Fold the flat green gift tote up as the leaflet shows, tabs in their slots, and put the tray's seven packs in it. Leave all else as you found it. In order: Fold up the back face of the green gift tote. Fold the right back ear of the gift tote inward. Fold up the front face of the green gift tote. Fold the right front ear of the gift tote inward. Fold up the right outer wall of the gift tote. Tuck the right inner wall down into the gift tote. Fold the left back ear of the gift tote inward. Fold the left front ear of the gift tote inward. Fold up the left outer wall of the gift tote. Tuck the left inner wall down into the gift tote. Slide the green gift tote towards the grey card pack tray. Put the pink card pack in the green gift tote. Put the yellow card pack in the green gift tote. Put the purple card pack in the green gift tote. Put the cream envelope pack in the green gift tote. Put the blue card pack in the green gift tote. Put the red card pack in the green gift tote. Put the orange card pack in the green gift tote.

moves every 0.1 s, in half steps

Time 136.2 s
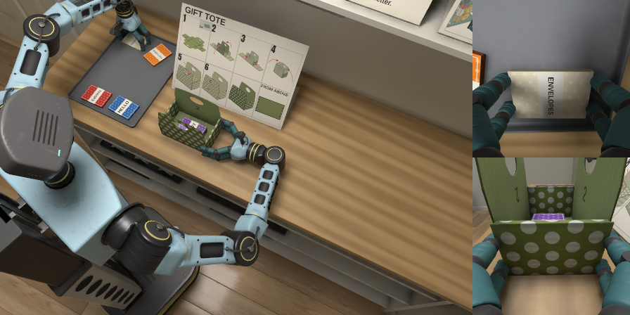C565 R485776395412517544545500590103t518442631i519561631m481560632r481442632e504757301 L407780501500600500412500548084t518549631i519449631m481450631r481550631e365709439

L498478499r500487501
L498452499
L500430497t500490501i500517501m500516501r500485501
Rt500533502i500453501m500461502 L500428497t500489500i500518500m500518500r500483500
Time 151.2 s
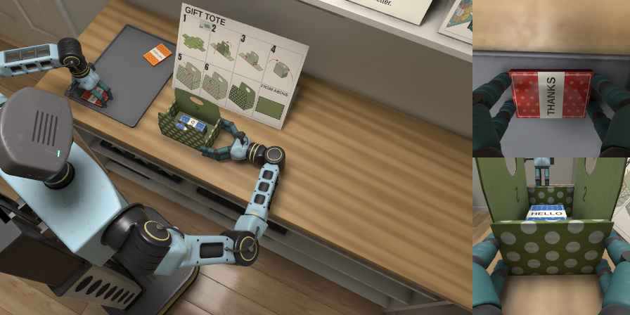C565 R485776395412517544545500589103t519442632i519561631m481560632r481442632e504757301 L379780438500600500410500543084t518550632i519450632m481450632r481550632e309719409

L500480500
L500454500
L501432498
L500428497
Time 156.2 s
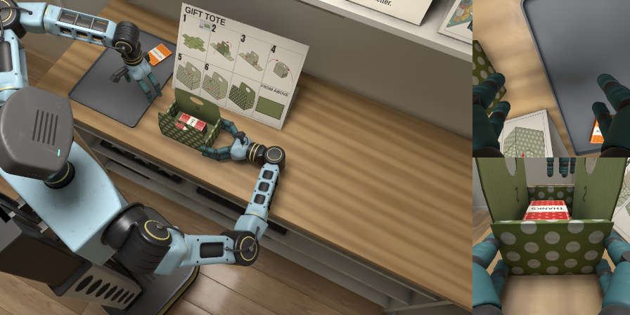C565 R485776395412517544545500590103t519442632i519561631m481560632r481442632e504757301 L427760436500600499433501574100t518558631i519442631m481442631r481559631e352687433

L505514589502582501500
Ri499451500m499463502r499536501 L506512587503584500500
L507512589503584500500
L507512589503584500500
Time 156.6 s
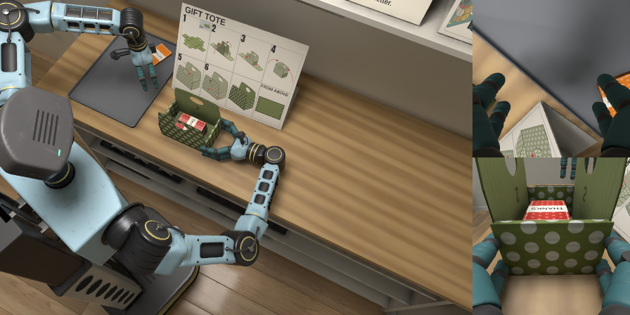C565 R485776395412517544545500590103t519442632i519561631m481560632r481442632e504757301 L428762451500600499476501597100t518558631i519442631m481442631r481559631e354693435

L509512590503584500500
L507512589503584500500
L509512587503584500500
L509512587503584500500
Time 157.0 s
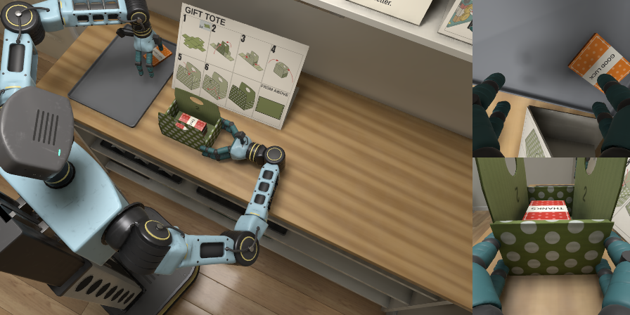C565 R485776395412517544545500590103t519442632i519561631m481560632r481442632e504757301 L429764466500600499525501597100t518558631i519442631m481442631r481559631e359696437

L509512587503584500500
L507512589501584498500
L507512583501578498500
L505508558503556500500
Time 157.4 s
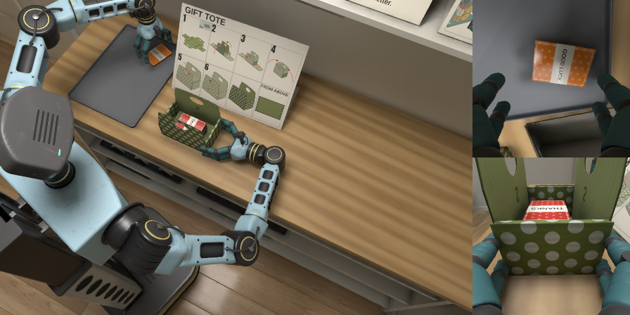C565 R485776396412517544545500590103t519442632i519561631m481560632r481442632e504757301 L431766481500600498566501575100t518558631i519442631m481442631r481559631e367700438

L503504530
hold
hold
hold
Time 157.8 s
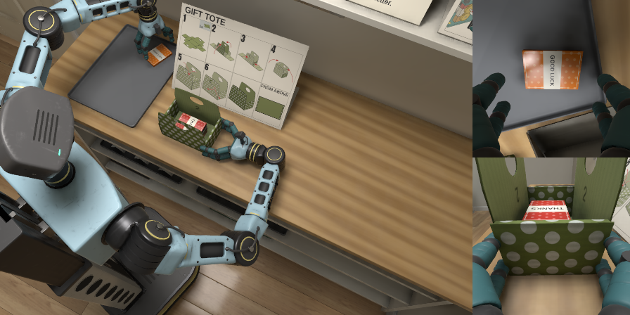C565 R485776395412517544545500590103t519442632i519561631m481560632r481442632e504757301 L431766483500600500572500569100t518558631i519442631m481442631r481559631e370701438

L496530505e508506499
L493560508500502500500
L495578506
L496574502t500495500i500506500m500505500r500494500
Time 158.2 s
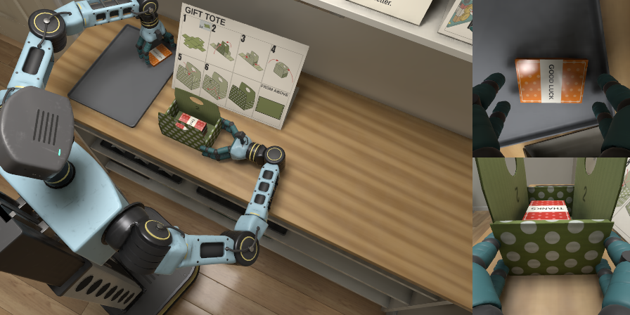C565 R485776396412517544545500590103t519442632i519561631m481560632r481442632e504757301 L430776485499600500573501569100t518558631i519442631m481442631r481559631e372704438

L498550499t500491500
L500524500t500496500m500505500
Lt500496500i500506500m500505500r500494500
Lt500499500i500502500m500501500r500498500
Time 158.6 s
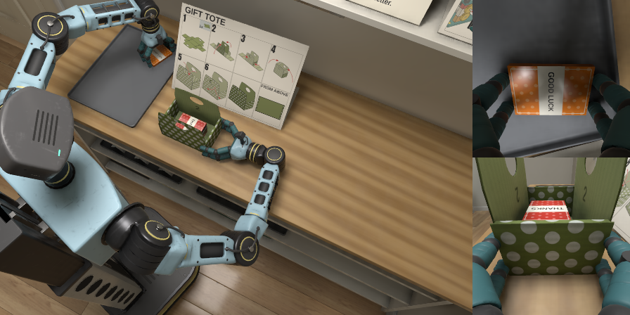C565 R485776395412517544545500589103t519442632i519561631m481560632r481442632e504757301 L430780485500600500573500569088t518552631i519448631m481447631r481552631e372706438

Lt500495500i500509501m500508501r500492501
L498498499t500490500i500515501m500515501r500485501
L498478499t500487501i500520501m500520501r500481501
L498452499r500481501
L500430497i500518501m500517501r500483501
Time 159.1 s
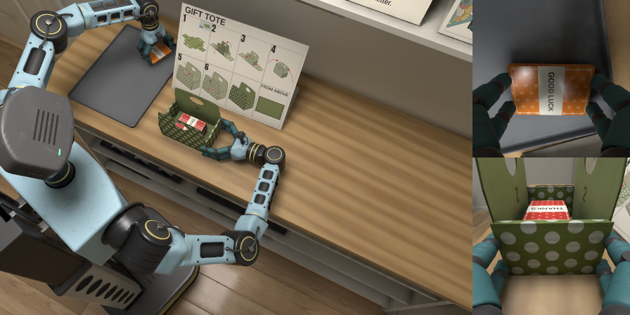C565 R485776396412517544545500590103t519442632i519561631m481560632r481442632e504757301 L430776485500600500573500569084t518550631i519450631m481450631r481550631e372705438

L500426497t500490501i500517501m500516501r500484501
L500448497i500518501
Lt500489501m500517501r500483501
L498492499
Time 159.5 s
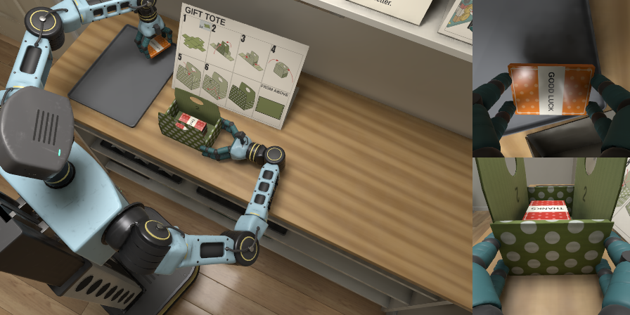C565 R485776395412517544545500590103t519442632i519561631m481560632r481442632e504757301 L430768485500600500573500569084t518550631i519450631m481450631r481550631e371701438

hold
Ri499451500m499463502r499536501
Ri499451500m499463502r499536501
Ri499451500m499463502r499536501 L497484476
Ri499451500m499463502r499536501 L494456437
Ri499451500m499463502r499536501 L491444410500484500500
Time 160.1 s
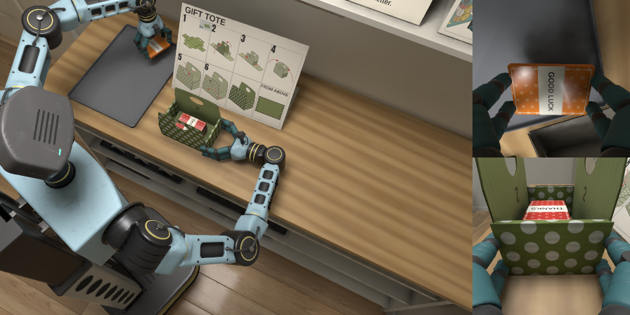C565 R485776396412517544544500590103t519442632i519561631m481560632r481442632e504757301 L430765481500600500573500569084t518550631i519450631m481450631r481550632e368699438

Ri499451500m499463502r499536501 L491452407500458500500
Ri499451500m499463502r499536501 L492472416497436500500
Ri499451500m499463502r499536501 L492486424497424500500e467480492
Ri499451500m499463502r499536501 L492494424497418500500
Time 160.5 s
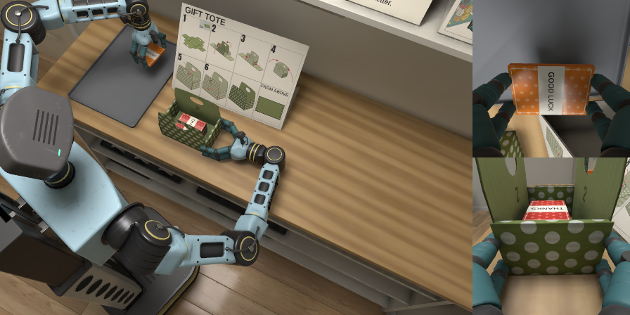C565 R485776396412517544545500590103t519442632i519561631m481560632r481442632e504757301 L429759467500600501549499587084t518550631i519450631m481450631r481550632e359695436

Ri499451500m499463502r499536501 L492496424497418500500
Ri499451500m499463502r499536501 L493498422497418500500
Ri499451500m499463502r499536501 L492498424499418502500
Ri499451500m499463502r499536501 L493500422499418502500
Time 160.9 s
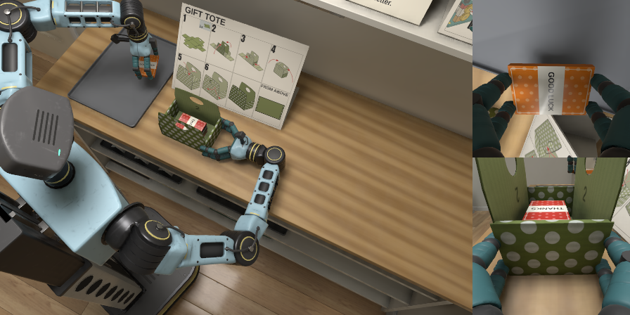C565 R485776395412517544545500590103t519442632i519561631m481560632r481442632e504757301 L428759454500600501503499600084t518550631i519450631m481450631r481550632e354693435

Ri499451500m499463502r499536501 L492500424499416502500
Ri499451500m499463502r499536501 L493500422498418499500e490486494
Ri499451500m499463502r499536501 L493500422498418499500e490484494
Ri499451500m499463502r499536501 L492500421497418500500e492484493
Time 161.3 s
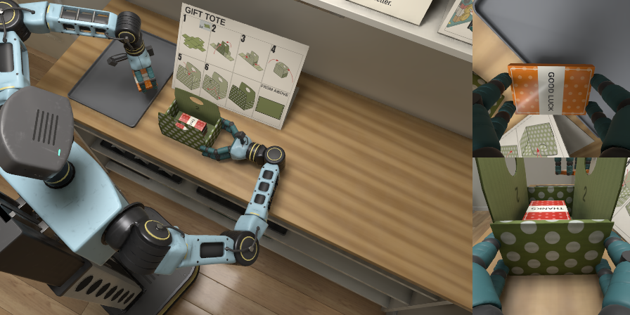C565 R485776395412517544545500590103t519442632i519561631m481560632r481442632e504757301 L427759442500600501456499590084t518550631i519450631m481450631r481550632e351691434

Ri499451500m499463502r499536501 L492500421497418500500e497486495
Ri499451500m499463502r499536501 L498498426497418500500
Ri499451500m499463502r499536501 L507500429497420500500
Ri499451500m499463502r499536501 L528500432499436502500
